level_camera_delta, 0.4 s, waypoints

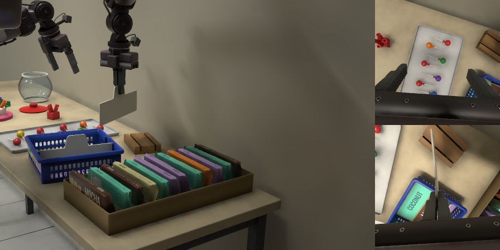R -199 353 1554, 1 100 0, 91 0 -41, 2. L -409 323 1732, 29 93 24, 74 -6 -67, 110. Base. Camera 564, 1 28 96, 100 -4 0

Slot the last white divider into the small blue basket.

R449502450500552500498 L500500500500500500500 B500500500
